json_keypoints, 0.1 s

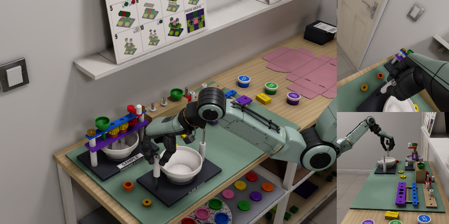R 608 283 146, 6 4 -100, 100 6 6, 9, tips 19 42 148, 31 70 150, 8 70 149, -14 52 68. Base. Camera 115 1134 1000, 39 -72 -57, -87 -49 3
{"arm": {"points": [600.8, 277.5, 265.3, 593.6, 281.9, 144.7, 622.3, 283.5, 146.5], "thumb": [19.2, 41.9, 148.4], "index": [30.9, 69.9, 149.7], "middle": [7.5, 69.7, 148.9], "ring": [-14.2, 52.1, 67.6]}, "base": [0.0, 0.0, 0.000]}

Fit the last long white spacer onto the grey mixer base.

{"arm": {"points": [600.4, 276.3, 228.1, 598.1, 281.3, 107.8, 618.0, 282.4, 109.2], "thumb": [21.1, 53.0, 145.3], "index": [29.5, 62.9, 147.3], "middle": [8.2, 65.9, 147.2], "ring": [-14.3, 52.1, 67.6]}}
